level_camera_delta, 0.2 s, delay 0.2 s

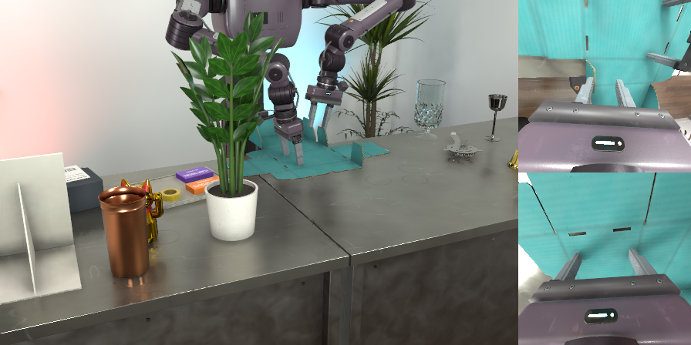R 97 587 1682, 17 98 7, -38 0 92, 89. L 185 525 1819, -20 97 -9, -90 -22 -37, 41. Base. Camera 603, 0 36 93, 100 1 0

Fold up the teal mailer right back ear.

R501509501501500500500 L481541490500500502494 B500500500
